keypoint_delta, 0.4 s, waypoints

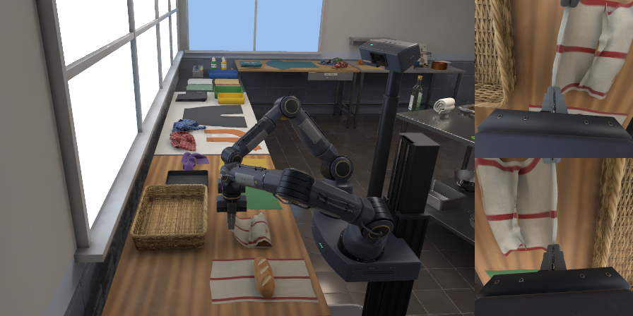R -8 822 1425, 0 100 0, -100 0 -8, 2. L -6 821 1277, 0 100 0, 100 0 7, 2. Base. Camera 905, 1 39 92, 100 -2 0

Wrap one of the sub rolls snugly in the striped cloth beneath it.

R532473502505500500496501500 L533474501505500500496500499
